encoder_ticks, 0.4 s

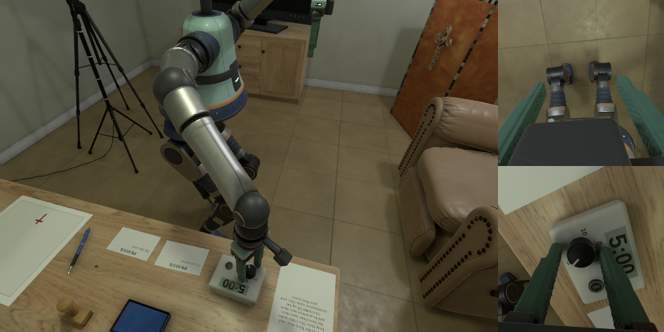R joints -58 118 5 58 -40 57 -2, 381 -631 807, -1 0 -100, -49 -87 0, 42. L joints 132 -1 -102 64 -47 98 -116, 409 -35 1143, 0 0 -100, 0 -100 0, 80. Torso joints 296. Camera 465 -934 1421, -21 72 -66, 96 28 1
1383,3390,2108,2704,1590,2697,2021,42,3548,2042,890,2780,1509,3168,726,80,296

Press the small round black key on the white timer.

1451,3386,2073,2727,1569,2717,2034,42,3548,2041,890,2780,1509,3168,726,80,296
